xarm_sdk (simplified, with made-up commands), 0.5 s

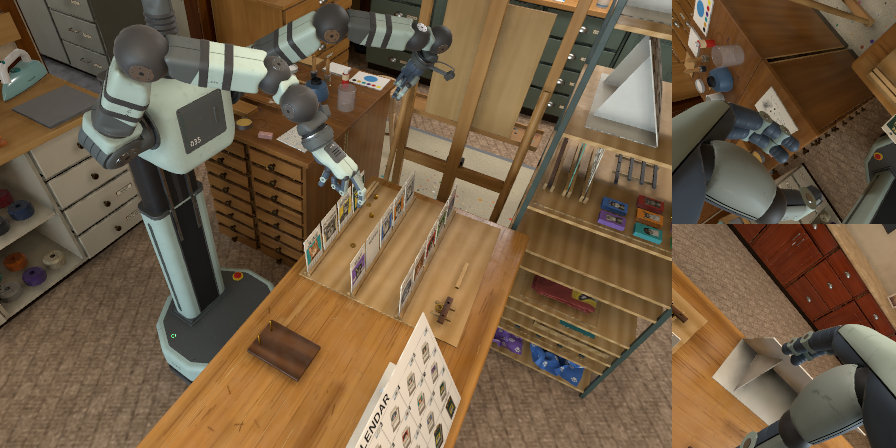R 562 -23 455, 0 0 -100, 100 0 0, 81, tips 13 -11 103, 20 89 104, 5 90 105, -9 34 56. L 438 484 416, -26 -58 -77, 47 -78 42, 33, tips 13 -17 104, 20 -62 106, 5 -62 105, -9 -34 55. Base. Camera 915 -620 1048, -37 61 -71, 83 55 4
right.set_servo_cartesian([561.9, -23.1, 455.2, -179.9, 0.1, 90.0])
right.set_gripper_position(850)
right.move_thumb(12.6, -10.6, 103.2)
right.move_index(19.9, 88.9, 104.3)
right.move_middle(5.2, 89.6, 105.3)
right.move_ring(-8.5, 34.0, 55.6)
left.set_servo_cartesian([437.8, 483.6, 415.5, 151.5, 28.3, 16.5])
left.set_gripper_position(343)
left.move_thumb(12.8, -16.7, 104.3)
left.move_index(19.7, -61.5, 105.5)
left.move_middle(5.2, -62.1, 105.3)
left.move_ring(-8.7, -33.7, 55.2)
base.move(0.0, 0.0, 0.0)

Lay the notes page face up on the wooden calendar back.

right.set_servo_cartesian([561.9, -23.2, 455.0, -179.9, 0.1, 90.0])
right.move_thumb(12.5, -10.3, 103.3)
right.move_middle(5.3, 89.6, 105.3)
right.move_ring(-8.6, 33.4, 56.0)
left.set_servo_cartesian([447.0, 459.0, 397.7, 151.8, 23.9, 7.6])
left.set_gripper_position(352)
left.move_thumb(12.9, -15.9, 104.7)
left.move_index(19.7, -61.7, 105.5)
left.move_middle(5.2, -62.2, 105.3)
left.move_ring(-8.7, -33.7, 55.1)
base.move(-0.1, -0.1, 0.0)
